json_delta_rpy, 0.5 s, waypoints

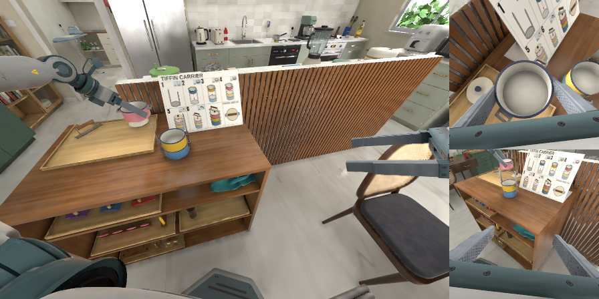R 465 -238 253, 31 78 -54, 88 -46 -16, 128. L 634 545 179, 57 -23 -79, -37 -93 0, 109. Base. Camera 134 20 517, 70 16 -69, 23 -97 0

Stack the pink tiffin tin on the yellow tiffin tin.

{"right": {"position": {"x": 0.1, "y": -0.5, "z": -0.1}, "rotation": {"roll": 0.1, "pitch": 0.0, "yaw": 0.0}}, "left": {"position": {"x": -28.1, "y": -115.2, "z": 64.8}, "rotation": {"roll": 0.1, "pitch": 0.4, "yaw": 9.4}, "grip": 0.77}}
